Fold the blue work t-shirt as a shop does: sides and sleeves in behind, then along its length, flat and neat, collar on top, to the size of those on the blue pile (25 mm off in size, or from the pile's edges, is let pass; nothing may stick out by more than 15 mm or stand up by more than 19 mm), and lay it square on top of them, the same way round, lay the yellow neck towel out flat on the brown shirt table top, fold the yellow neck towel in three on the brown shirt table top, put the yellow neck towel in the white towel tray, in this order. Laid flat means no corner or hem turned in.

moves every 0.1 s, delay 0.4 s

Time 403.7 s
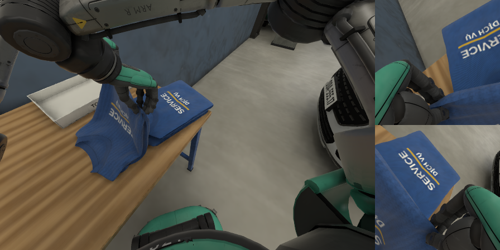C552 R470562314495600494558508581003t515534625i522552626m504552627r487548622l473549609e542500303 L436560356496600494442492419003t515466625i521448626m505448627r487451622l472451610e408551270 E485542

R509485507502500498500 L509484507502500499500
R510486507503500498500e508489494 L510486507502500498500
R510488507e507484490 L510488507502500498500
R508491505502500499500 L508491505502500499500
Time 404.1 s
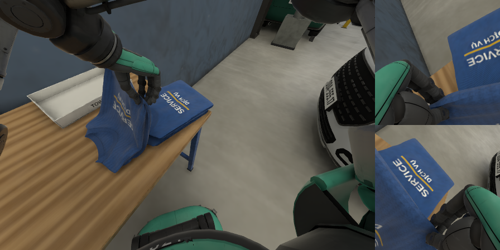C552 R473555317498600496557505582003t515534625i522552626m504552627r487548622l473549609e544494301 L439554359497600497442496418003t515466625i521448626m505448627r487451622l472451610e411547273 E485542

R506494503 L506494504
R504497502501500499500 L504497502501500500500
hold
hold
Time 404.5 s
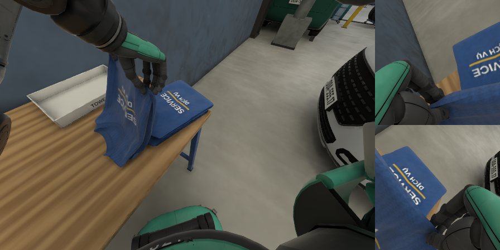C552 R477550320499600499557501582003t515534625i522552626m504552627r487548622l473549609e547489298 L443549362500600499442499418003t515466625i521447626m505448627r487451622l472451610e414544275 E485542

hold
R500499499
L500499500
hold
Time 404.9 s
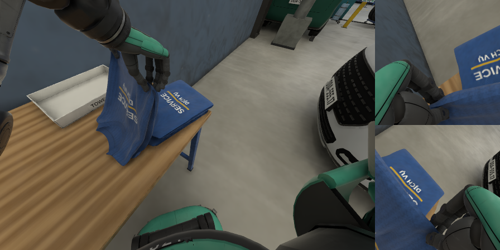C552 R478550320500600500557500582003t515534625i522552626m504552627r487548622l473549609e548489298 L444548363500600500442500418003t515466625i521447626m505448627r487451622l472451610e414543275 E485542

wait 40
R503498501e501497498 L502498502
R505497504e505493495 L505497504
R509495506e508490493 L509495506
R512494508e511493495 L512495508
R514494510e514496498 L515493510
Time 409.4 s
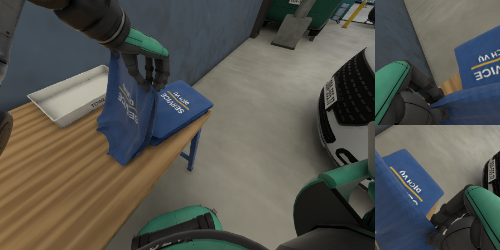C552 R478550320500600500557500582003t515534625i522552626m504552627r487548622l473549609e548489298 L444548363500600500442500418003t515466625i521447626m505448627r487451622l472451610e415543276 E485542

R516495511 L516495511
R515496511 L515496511
R513498509 L513498510
R510498507 L510497507
